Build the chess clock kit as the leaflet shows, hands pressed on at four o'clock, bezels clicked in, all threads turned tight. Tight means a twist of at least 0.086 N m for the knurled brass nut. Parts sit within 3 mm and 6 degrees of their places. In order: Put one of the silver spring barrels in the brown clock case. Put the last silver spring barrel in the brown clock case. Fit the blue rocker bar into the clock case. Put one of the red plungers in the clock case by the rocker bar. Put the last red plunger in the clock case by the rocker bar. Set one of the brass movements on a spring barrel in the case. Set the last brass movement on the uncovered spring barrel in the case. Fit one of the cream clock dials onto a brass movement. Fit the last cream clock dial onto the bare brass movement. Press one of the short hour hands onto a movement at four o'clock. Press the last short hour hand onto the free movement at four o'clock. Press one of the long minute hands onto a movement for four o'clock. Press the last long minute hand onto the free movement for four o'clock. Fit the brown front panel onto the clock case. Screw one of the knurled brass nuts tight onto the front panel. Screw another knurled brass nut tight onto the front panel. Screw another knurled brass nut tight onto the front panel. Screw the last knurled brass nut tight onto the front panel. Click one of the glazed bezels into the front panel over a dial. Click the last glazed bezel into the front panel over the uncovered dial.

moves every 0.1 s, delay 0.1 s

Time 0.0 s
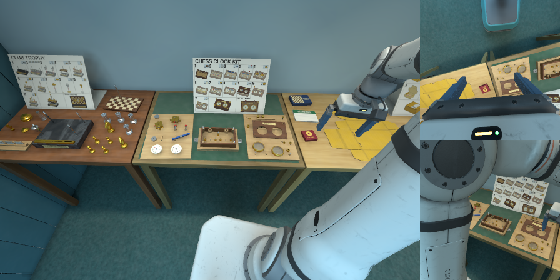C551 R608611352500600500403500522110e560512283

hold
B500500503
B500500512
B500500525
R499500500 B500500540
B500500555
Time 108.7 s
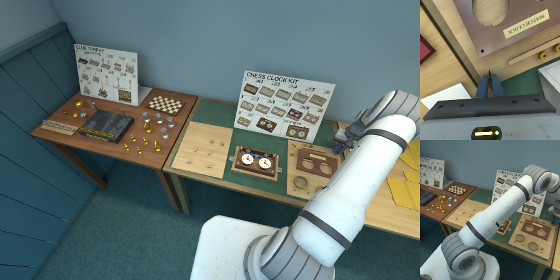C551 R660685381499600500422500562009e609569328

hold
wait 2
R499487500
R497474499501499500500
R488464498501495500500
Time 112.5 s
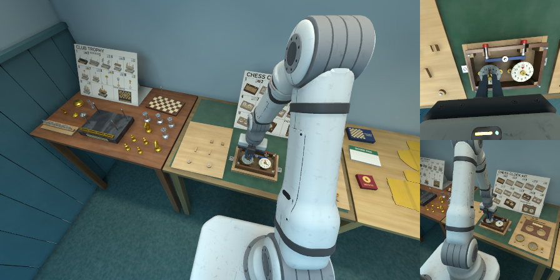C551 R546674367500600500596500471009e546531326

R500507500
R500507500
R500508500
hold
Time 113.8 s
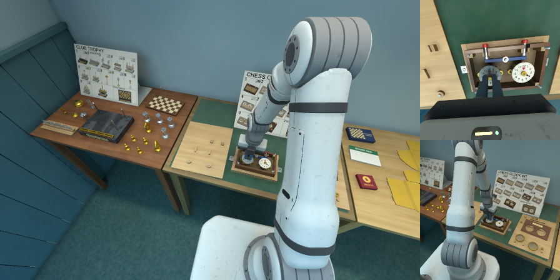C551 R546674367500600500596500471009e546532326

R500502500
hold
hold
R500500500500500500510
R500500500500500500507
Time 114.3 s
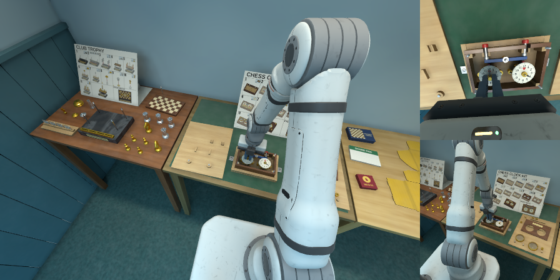C551 R546674367500600500596500471009e546532326

hold
hold
R501495501
R504485502
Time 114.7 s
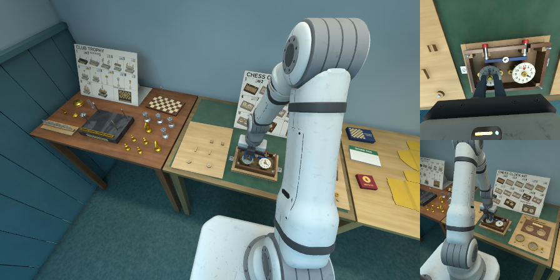C551 R546674367500600500596500471016e546531326

R515481505500507500500
R529485509500520500500
R540492513500532500500
R543497515500539500500
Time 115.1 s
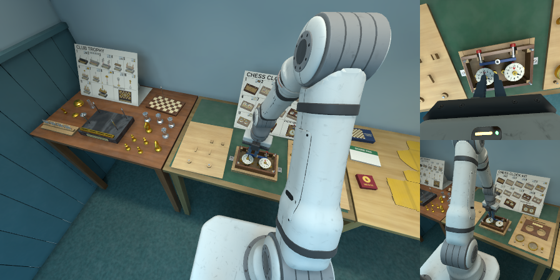C551 R557668371500600500584500446016e552529322

R543500515500542500500
R543500515500543499500
R543500515500543499500
R542500515500543500500
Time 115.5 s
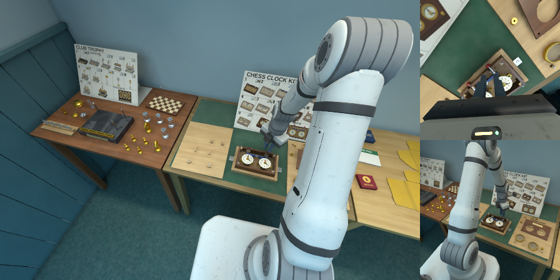C551 R576668377500600500536500407016e562533325

R542500515500543500500
R543500514500543499500
R542500514500543499500
R542500515500543500500
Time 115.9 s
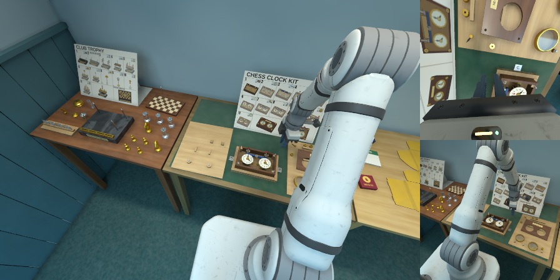C551 R594668383500600500472500404016e572538328

R541504515500542500500
R539511514500541499500
R531517510500532499500
R519523506500516500500
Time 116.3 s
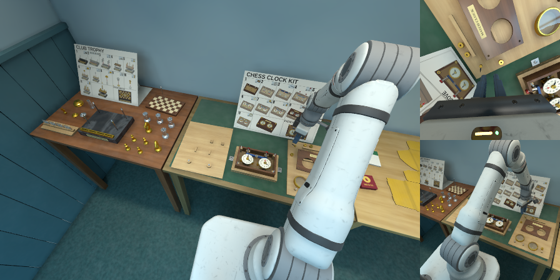C551 R609671389500600499427499432016e581546332

R509519503
R502509502
R500501500501500499500
hold
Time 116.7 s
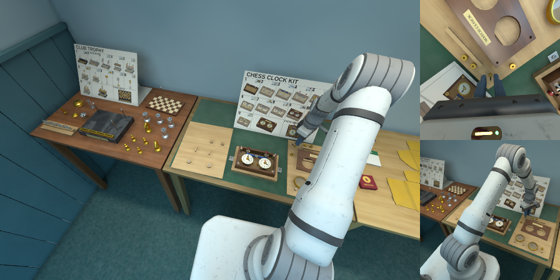C551 R613677390500600500422500438016e583550334

hold
R500506500500500500497
R499512500500501500497
R499515500
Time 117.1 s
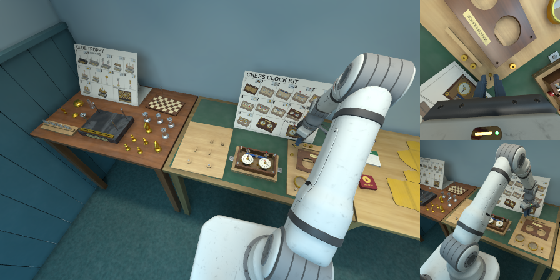C551 R613679390500600500421500438014e584551335

R500514500500501500500
R500511500
R500507500
R500504500
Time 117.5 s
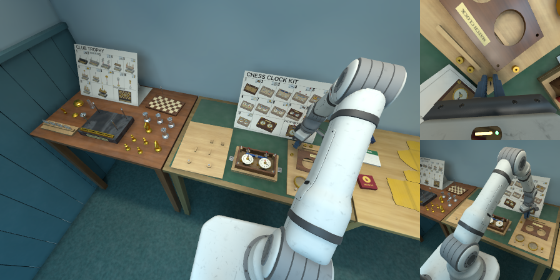C551 R613684390500600500421500439013e585555337

hold
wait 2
R500499500500500500487
hold
hold
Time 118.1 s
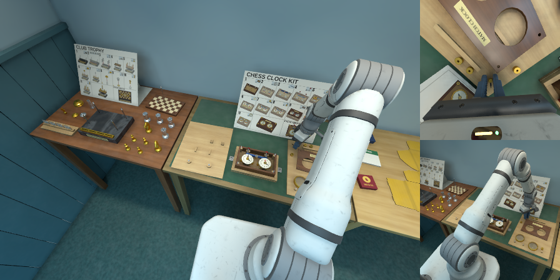C551 R613685390500600500421500439010e585555337

hold
hold
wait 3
R499488499
R497475498
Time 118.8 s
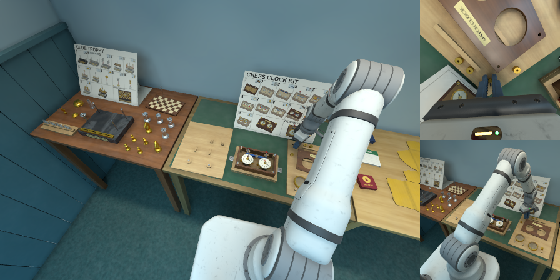C551 R613683390500600500421500439009e584554336

R490465493500503500500
R481462487500507500500
R469471480500515500500
R460484474499523500500
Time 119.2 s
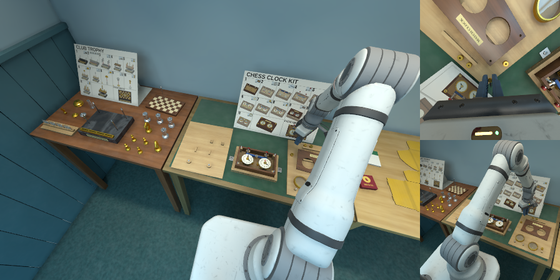C551 R607670386500600500416500446009e577541328

R456494472499527501500
R455498472500528501500
R455500471500528500500
R455501471500528500500
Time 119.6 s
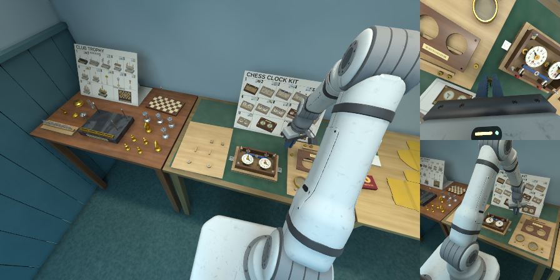C551 R585667373500600500401500488009e567532323

R456501472500528501500
R459502473499526501500
R467505478499519500500
R477508485500511500500
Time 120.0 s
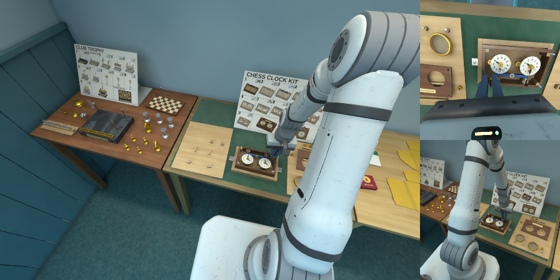C551 R568668362500600499403501524009e558528319

R488506493500505501500
hold
hold
hold
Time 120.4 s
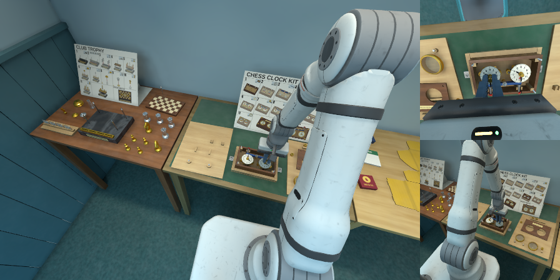C551 R565670360500600499404500528009e557528320

hold
R500503500500501500500
R500507500501502500500
R500509501
R500509500
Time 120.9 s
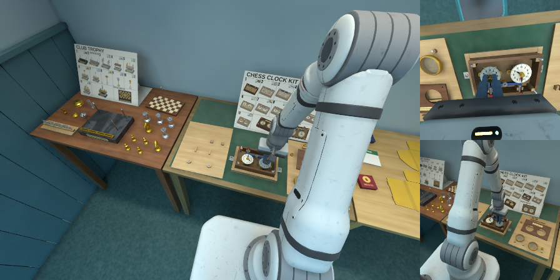C551 R565672360500600500405500530009e558529322

R500509500
R500507500
R500507500
R500508500
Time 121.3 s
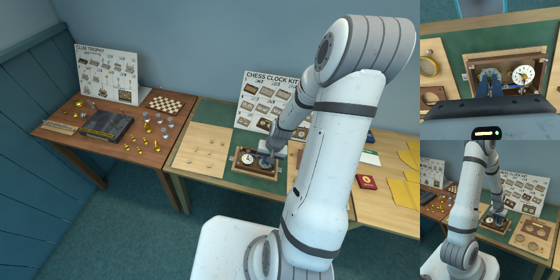C551 R565674360500600501405500530009e558530324

hold
R500507500
R500502500
R500498500
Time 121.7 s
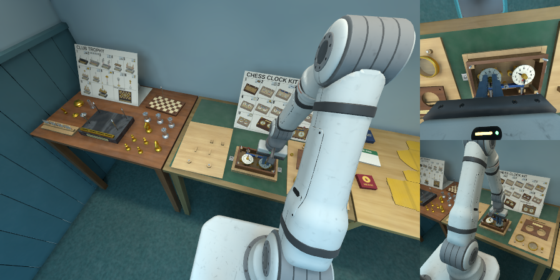C551 R565674360500600501405500530009e558530323

R500497500
R500497499
R500498500
hold
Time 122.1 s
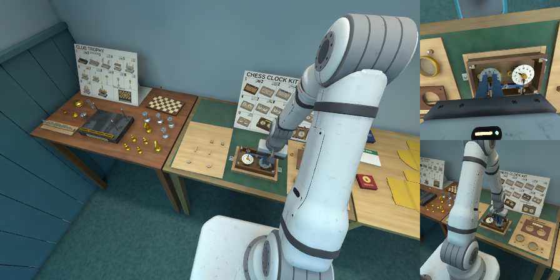C551 R565674360500600500405500530009e558530322

R500499500
hold
hold
R500499500
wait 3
R500501500
R500503500
